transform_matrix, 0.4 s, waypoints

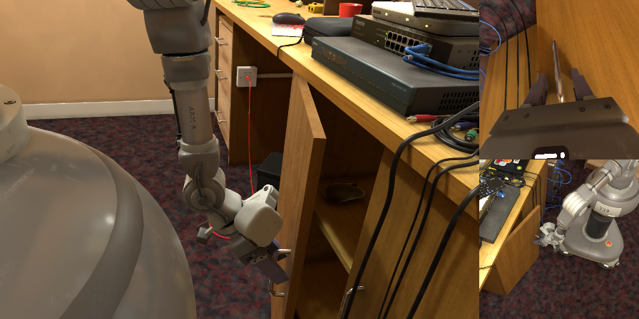R 304 -358 413, -17 -62 -77, 96 -27 0, 48. Camera -159 -157 929, 84 -20 -50, -21 -98 4
matrix: 0.204 0.963 -0.174 0.304 0.738 -0.268 -0.619 -0.358 -0.644 -0.002 -0.765 0.413; gripper: 0.048

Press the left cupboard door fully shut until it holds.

matrix: 0.113 0.988 -0.101 0.294 0.758 -0.152 -0.634 -0.397 -0.642 -0.005 -0.766 0.413
